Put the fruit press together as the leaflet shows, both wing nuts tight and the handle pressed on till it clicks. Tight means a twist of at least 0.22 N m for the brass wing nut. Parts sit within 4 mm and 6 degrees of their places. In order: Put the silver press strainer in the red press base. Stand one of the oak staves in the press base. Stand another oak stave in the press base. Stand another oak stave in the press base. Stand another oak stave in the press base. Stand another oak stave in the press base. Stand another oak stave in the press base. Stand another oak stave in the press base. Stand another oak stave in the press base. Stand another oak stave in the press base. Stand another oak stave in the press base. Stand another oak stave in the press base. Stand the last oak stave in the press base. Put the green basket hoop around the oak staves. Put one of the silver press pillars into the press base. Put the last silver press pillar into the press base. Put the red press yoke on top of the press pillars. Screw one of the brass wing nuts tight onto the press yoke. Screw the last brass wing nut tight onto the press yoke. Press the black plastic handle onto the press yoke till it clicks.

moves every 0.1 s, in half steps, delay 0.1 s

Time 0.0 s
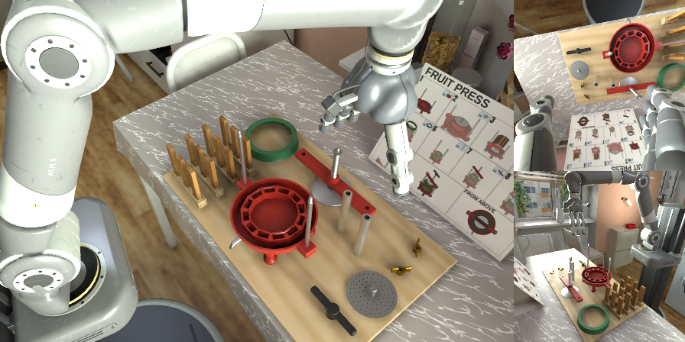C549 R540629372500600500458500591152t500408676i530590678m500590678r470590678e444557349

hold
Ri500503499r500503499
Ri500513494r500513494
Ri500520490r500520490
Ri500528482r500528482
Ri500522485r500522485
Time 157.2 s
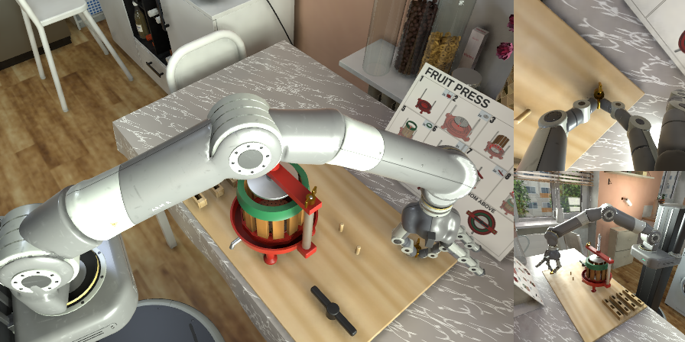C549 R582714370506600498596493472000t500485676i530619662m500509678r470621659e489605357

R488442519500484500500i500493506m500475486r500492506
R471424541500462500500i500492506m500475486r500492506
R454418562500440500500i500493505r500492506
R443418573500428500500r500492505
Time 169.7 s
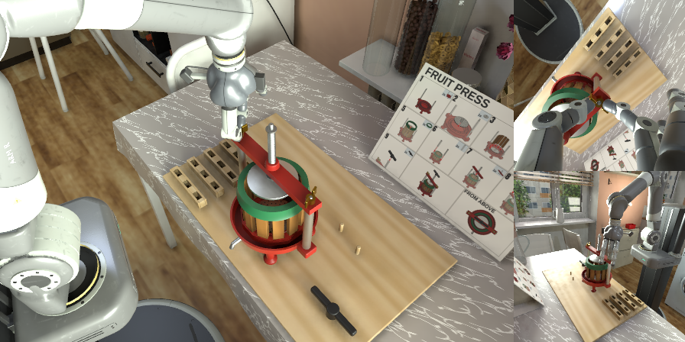C549 R481654415502600505538494592013t500480675i530613666m500517676r470613666e416548345

R499500501500588500500t500508498i500492505m500490497r500492505
R499500501500588500500i500492505r500492505
R499500501500588500500i500492505r500492505
R500500500500590500500i500492505r500492504
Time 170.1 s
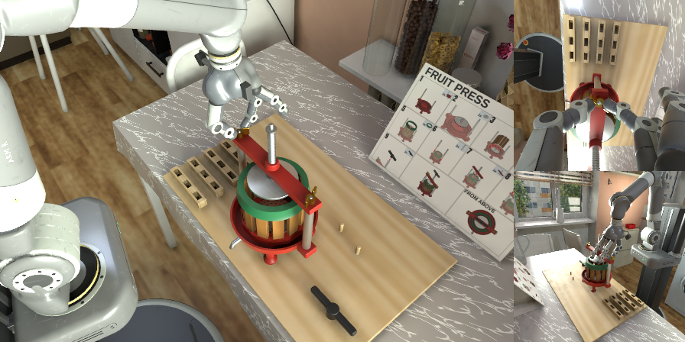C549 R481654415505600503587494549014t500480675i530604672m500517677r470604672e416548346

R500500500500580500500
R500502500500564500500
R500502500500542500500i500498501r500496502
hold
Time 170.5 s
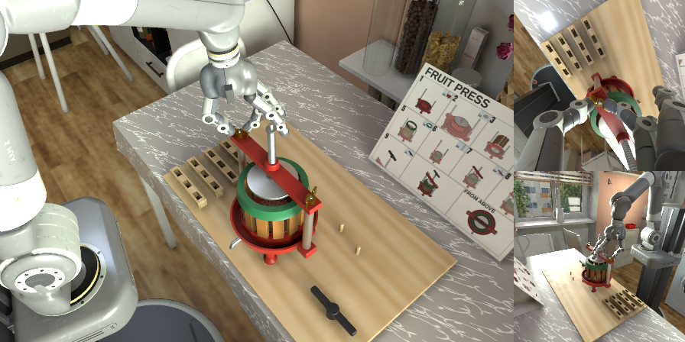C549 R481654415506600500600494505015t500480675i530599675m500518677r470598675e416548346

hold
Rt500508497i500499500
R500500500t500504499m500495498
Rt500499500i500501500m500500501r500501499
R500498500t500498500i500501500m500502500
Rt500497500m500503500
R501498499t500496500m500504500r500501500
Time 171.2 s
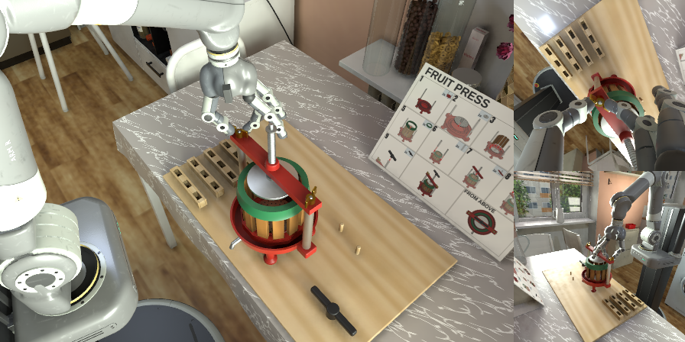C549 R481654415506600500600494503018t500478676i530598675m500520678r470595676e416548346

R501492499t500491500i500509495m500509500r500510495
R503466500t500487500i500514491m500512500r500516491
R508440500t500487500i500515491m500512500r500517490
R535430495500496500500t500494500i500514490m500505500r500516489
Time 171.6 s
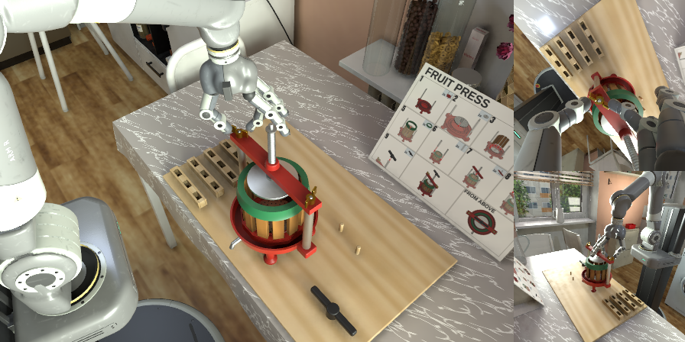C549 R481649415506600500600494502038t500469676i530607670m500530678r470606670e414548345

R568432490500492500500t500499500i500513490m500501500r500513490
R597454480500488500500i500506495m500498500r500511492
R614478471500484500500i500504496
R618498461500482500500i500505496e578520503
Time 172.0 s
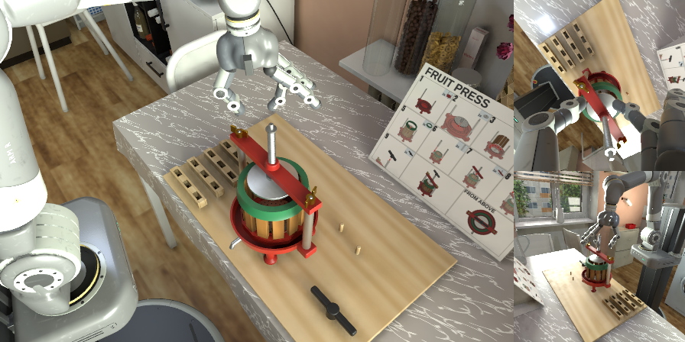C549 R497636412506600501599494510044t500465676i530618663m500533678r470623659e423549347

R615512450499480499500r500501499
R607524436499480499500i500503497
R595530428501478499500i500505496
R581538417501478499500i500505496
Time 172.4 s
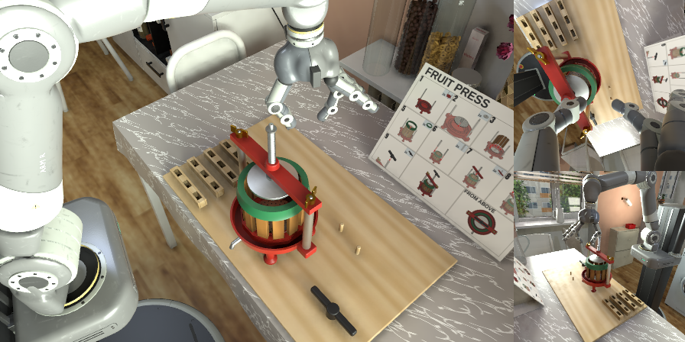C549 R522640400505600501597494525043t500466676i530619662m500532678r470624657e438554345

R565542404500478497500i500505496
R545548396500478497500i500504496
R527552392499480499500
R512556392499482499500i500502498
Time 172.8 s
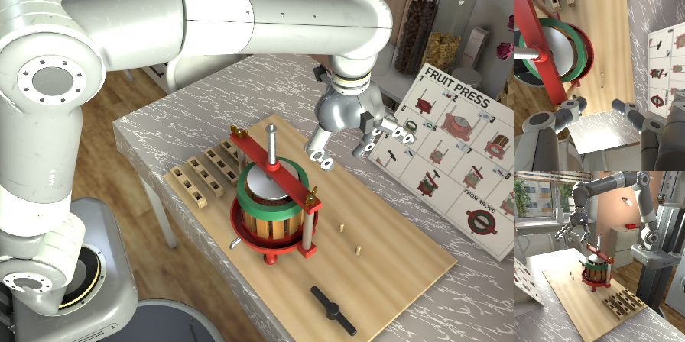C549 R535650378506600503591494541043t500466676i530623659m500532678r470625657e443556339

R501560392501484499500i500504496
R490566395501484499500
R484572401499486499500e498500465
R480580411499488499500
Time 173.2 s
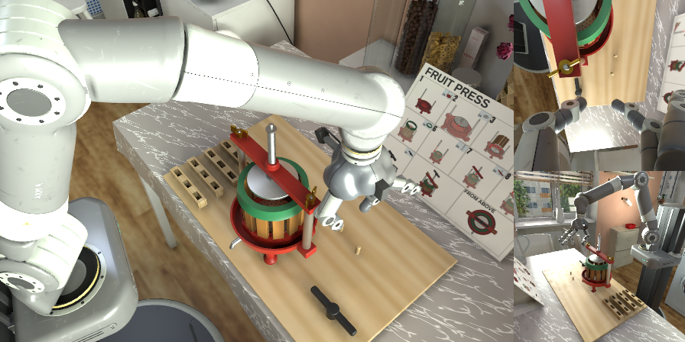C549 R534664355506600504584493553043t500466676i530622660m500532678r470625657e442555331

R478590420500490500500
R479600435500492500500
R482608452499494499500
R490608473
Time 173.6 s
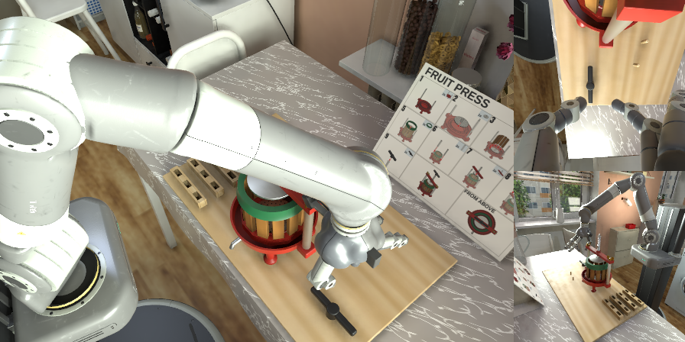C549 R530685339505600504580493560043t500466676i530622660m500532678r470625657e448559325

R496598490
R499574499
R500550500
R499524501500498500500
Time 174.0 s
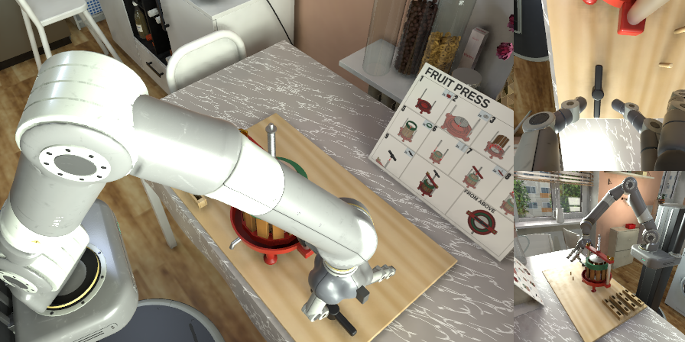C549 R529705336506600504580493560043t500466676i530622660m500532678r470625657e457565323

R499506501500498500500
hold
hold
hold
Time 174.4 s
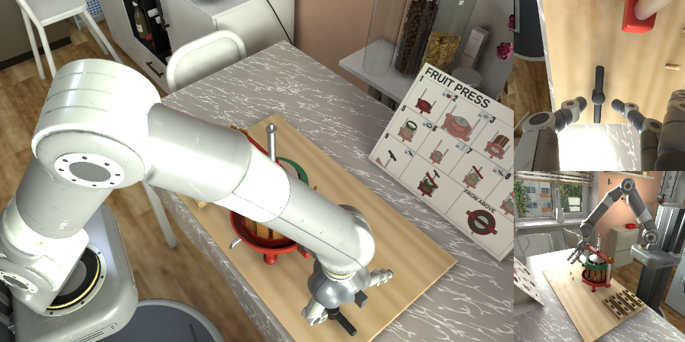C549 R528706336506600504579493561043t500466676i530622660m500532678r470625657e458565323

R501518499t500504500i500503497m500496500
R501534499t500505500m500495500
R500536500t500505500m500495500
R500526500t500505500m500495500
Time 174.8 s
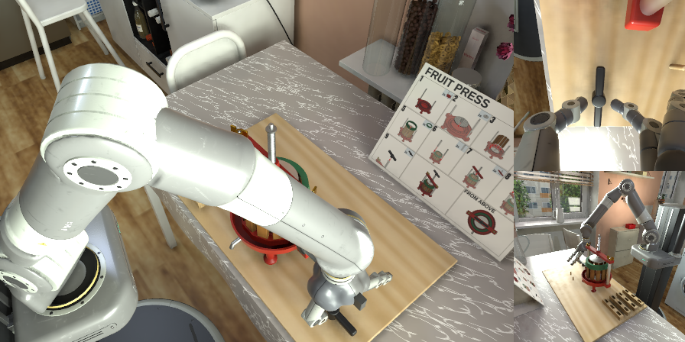C549 R529711336505600504579493561036t500469676i530621660m500528678r470625657e461568322

R500514500t500505500m500495500
Rt500505500m500495500
Rt500505500m500495500
Rt500505500m500495500
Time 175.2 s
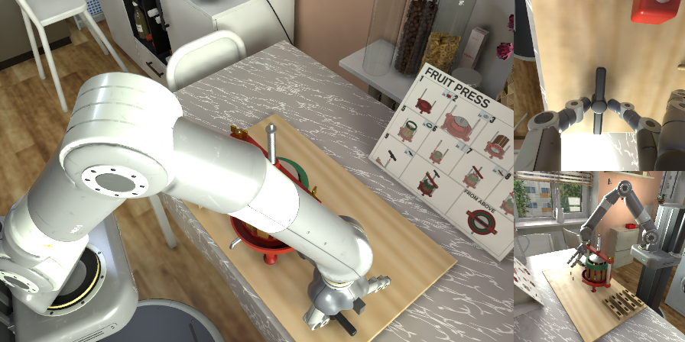C549 R529714336505600504579493561025t500474676i530621660m500523678r470625657e463569322

Rt500505498m500492497r500499501
R500500500500502500500t500517494i500500499m500474489r500494505
Rt500527487i500497503m500459478r500493506
Rt500531485i500494505m500456474r500492506
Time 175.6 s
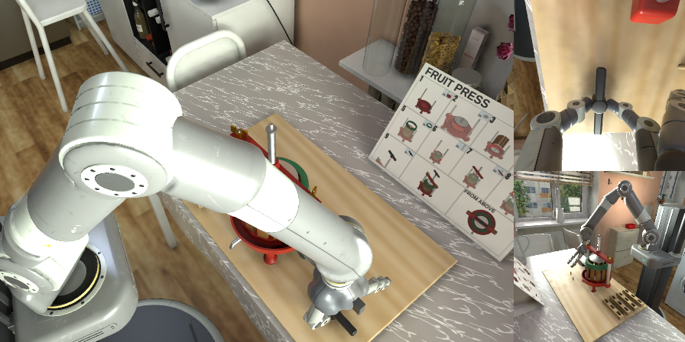C549 R529714336506600504580493560021t500476676i530618663m500521677r470620661e463569322

R500494500t500531485i500494505m500455474r500492506
R500470500i500493505r500492506
R499440501i500494504r500492505
R494408503i500496503r500492505
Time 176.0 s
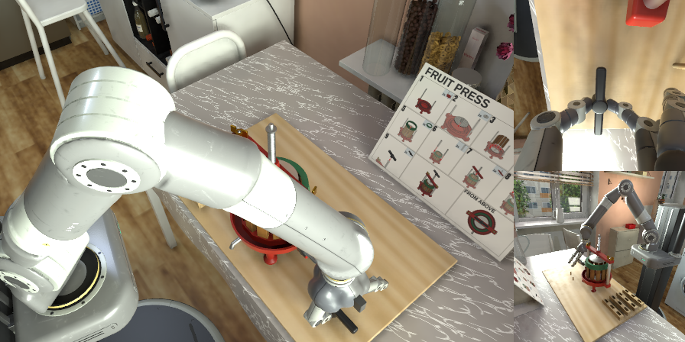C549 R529707336506600504580493560020t500477675i530610669m500521677r470611667e458566323

R492386506i500495503r500492505
R483380512r500492505
R475382517i500498501r500492505
R468386525i500497501r500492504
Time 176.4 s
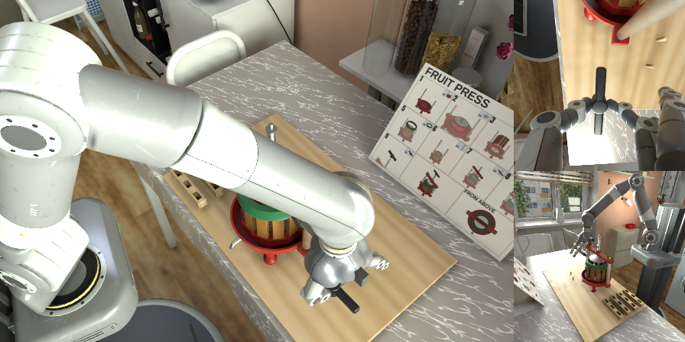C549 R525682338506600504580492560020t500477675i530606672m500521677r470602673e441555327

R461390532i500496502
R455394540
R453396546i500495503r500497501
R451400553
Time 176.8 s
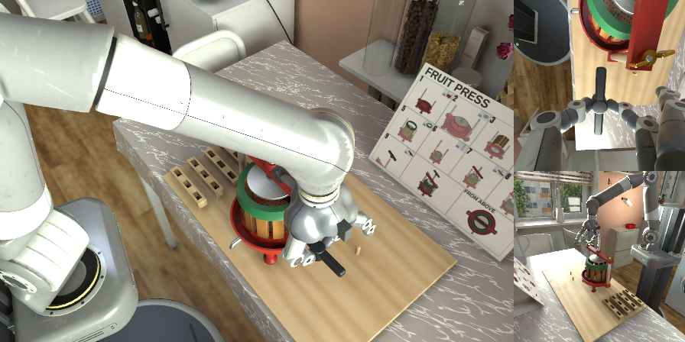C549 R516658347507600504580492560020t500477675i530601674m500521677r470596676e421548334

R453406560
R454410567
R456412574
R462414580
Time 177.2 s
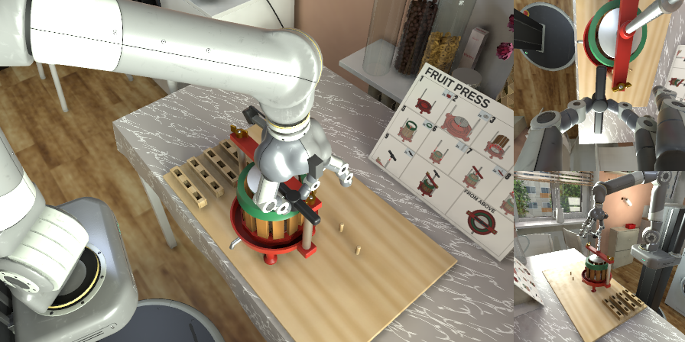C549 R505637361507600504580492560019t500477675i530599675m500520677r470594676e406547339

R467418585
R475424592
R482432594
R489456586
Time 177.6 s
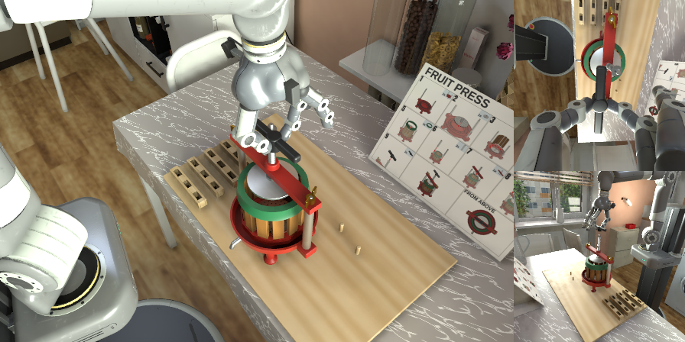C549 R499620381506600504580493560019t500477675i530599675m500520677r470594676e404547341

R494482572
R499508547
R499526521
R500520506
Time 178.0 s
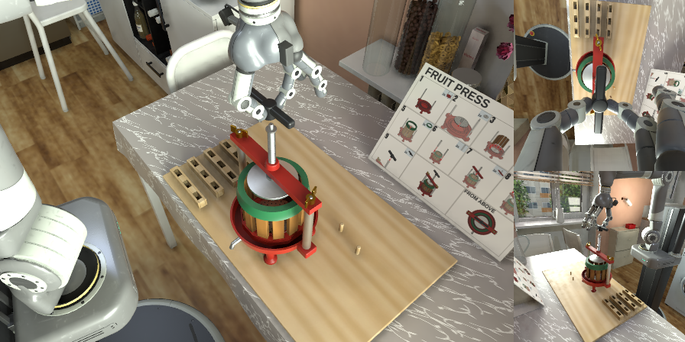C549 R499621392506600504580493560019t500477675i530599675m500520677r470594676e409547341

hold
hold
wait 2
R501502496
R503504494
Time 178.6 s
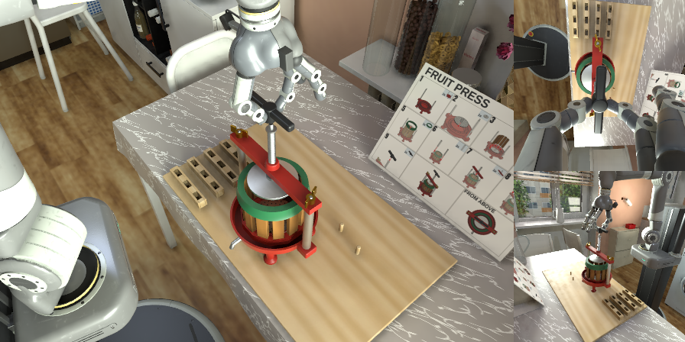C549 R499622392506600504580493560019t500477675i530599675m500520677r470594676e409547341

R504504496
R503506497
R501510499
R500514500
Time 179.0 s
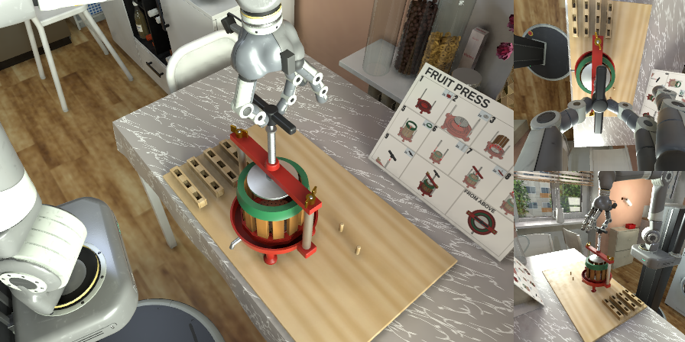C549 R499623391506600504580493560019t500477675i530599675m500520677r470594676e409547341

R500518500
R500520500
R500520500
R500518500
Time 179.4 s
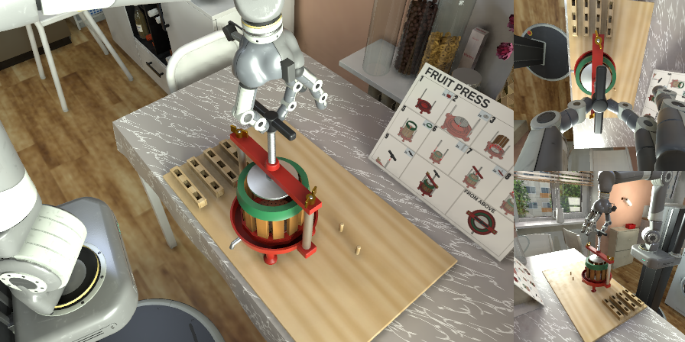C549 R499627391505600504580493560019t500478675i530599675m500520677r470594676e409547341

R500520500500498500500
R500522500
R500522500
hold
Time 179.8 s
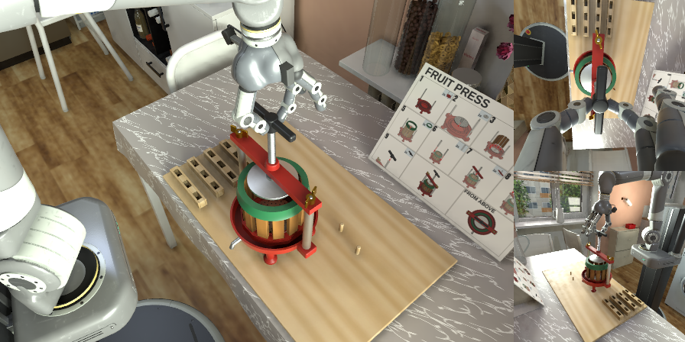C549 R499628391506600505579492560019t500478674i530599675m500521677r470594676e409547341

R503512500
R503502500
R503496500
R501490499
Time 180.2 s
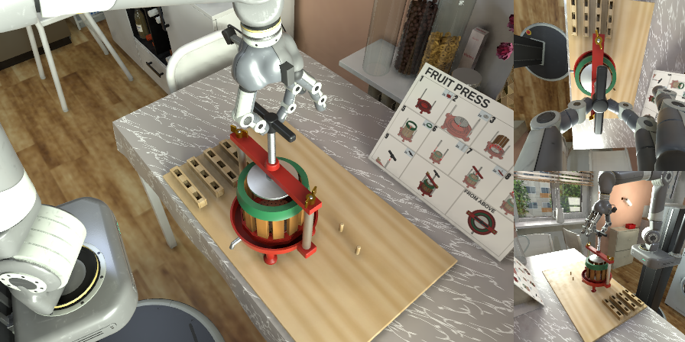C549 R499627391506600504579493560019t500478675i530599675m500521677r470594676e409547341

hold
hold
R500490500t500523490m500465483
Rt500508498m500487496
R500488500t500499500m500501500
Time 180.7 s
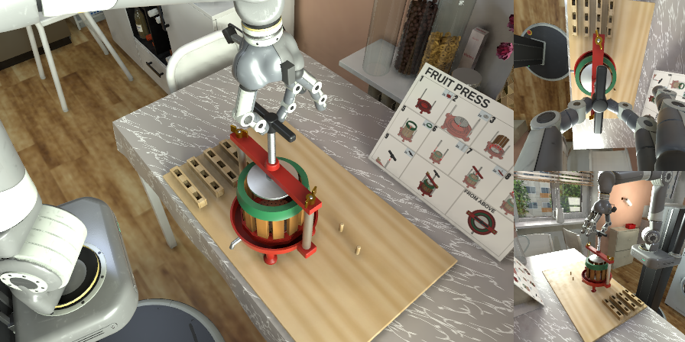C549 R499627391505600504579493560020t500477675i530599675m500520678r470594676e409547341

R500486500t500498500m500502500
R500470500t500497499m500503499
R500452500t500497499m500504499
R496430499t500487500i500513492m500512500r500514493
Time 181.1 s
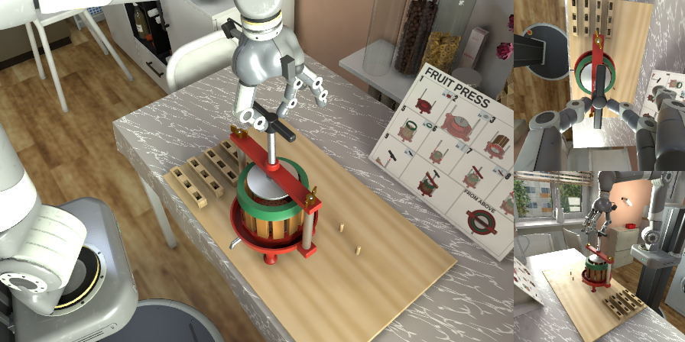C549 R499622391506600504579493560025t500474675i530599675m500523678r470594676e409547341

R491414494497500503500t500480501i500519488m500520501r500520489
R484418490494500506500t500481501i500519487m500519501r500522486
R480434489494500509500i500513490r500516489
R480454489494500509500t500493500i500509492r500512491
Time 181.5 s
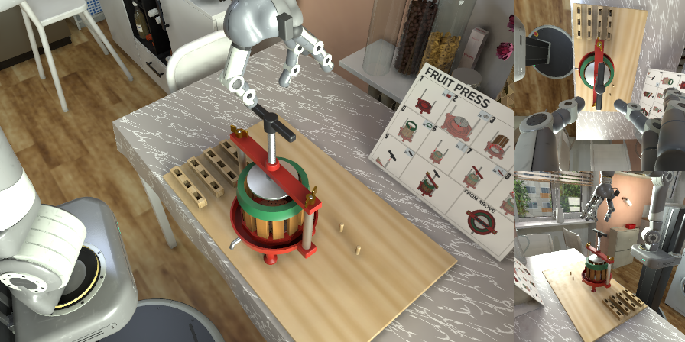C549 R497604390504600502579496561061t500457676i530616664m500542678r470614665e408547341

R484470490r500508494
R493486493497502503500i500504496
hold
R500502500
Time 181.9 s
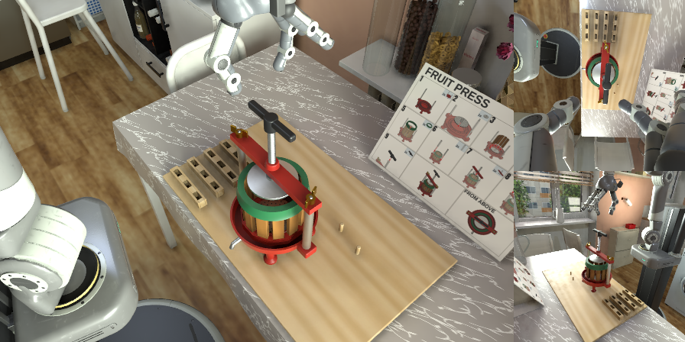C549 R494598388501600500580499560069t500453676i530623658m500545678r470624657e408547341

hold
Ri500501500
hold
hold
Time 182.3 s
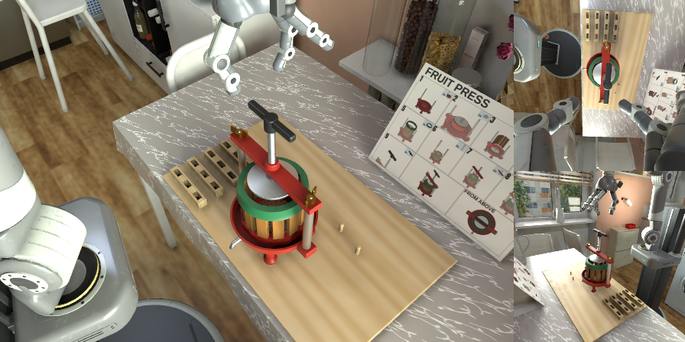C549 R494598388501600500580499560069t500453676i530625656m500545678r470624657e408547341

hold
hold
hold
hold
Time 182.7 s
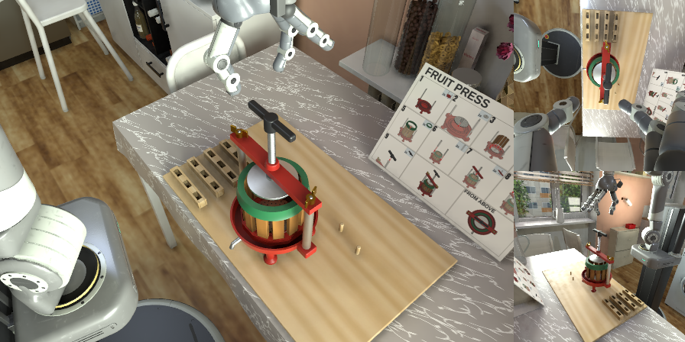C549 R494598388501600500580500560069t500453676i530625657m500545678r470624657e408547341

hold
hold
hold
hold
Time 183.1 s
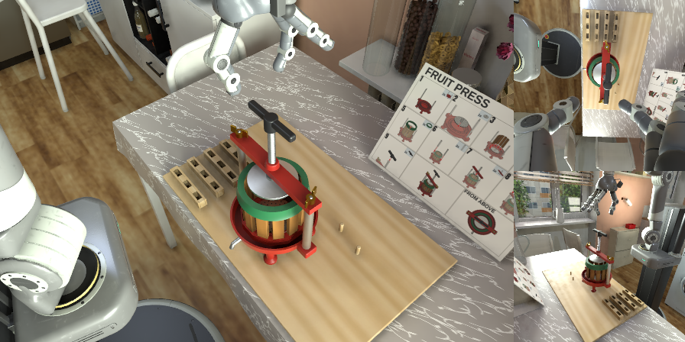C549 R494598388501600500580500560069t500453676i530625657m500545678r470624657e408547341

done
